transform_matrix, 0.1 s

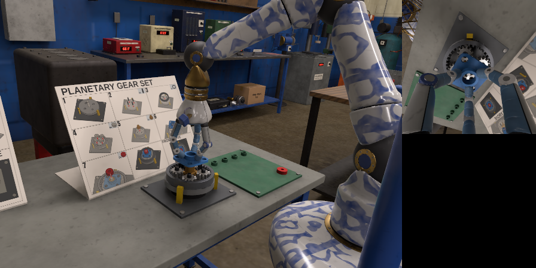R 428 235 110, 0 1 -100, 95 30 0, 32, tips 0 -24 146, 21 12 146, -20 12 146. Base. Camera -279 599 444, 83 -46 -33, -46 -89 7
matrix: -0.302 0.953 -0.001 0.428 0.953 0.302 0.012 0.235 0.012 0.003 -1.000 0.110; gripper: 0.032; thumb: 0.000 -0.024 0.146; index: 0.021 0.012 0.146; middle: -0.020 0.012 0.146
base: 0.000 0.000 0.000

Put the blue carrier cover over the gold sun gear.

matrix: -0.306 0.952 0.004 0.428 0.952 0.306 0.011 0.235 0.009 0.007 -1.000 0.099; gripper: 0.017; thumb: 0.000 -0.010 0.139; index: 0.002 0.001 0.136; middle: -0.001 0.001 0.136
